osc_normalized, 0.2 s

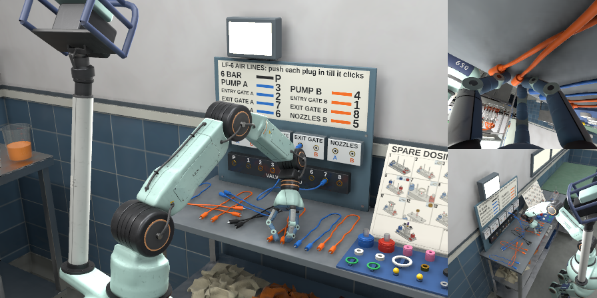R 444 -74 876, -49 -31 -82, 46 -88 5, 15, tips 0 -31 146, 6 3 146, -8 4 147. Base. Camera -728 -995 1677, 67 67 -32, 70 -71 -3

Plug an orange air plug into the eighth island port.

[-0.001, 0.002, -0.013, 0.000, 0.000, 0.000, 0.80, 0.000, 0.000, 0.000, 0.000, 0.000, 0.000, 0.000, 0.000, 0.000, 0.000, 0.000, 0.000]
